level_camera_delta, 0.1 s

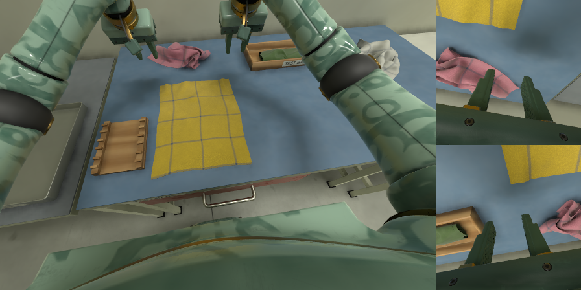R 56 260 491, -5 94 35, -99 0 -15, 38. L -222 266 466, -6 91 42, -99 0 -14, 38. Base. Camera 1240, 0 88 47, 100 0 0

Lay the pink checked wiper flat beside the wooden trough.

R500501500 L500501500 B507501493
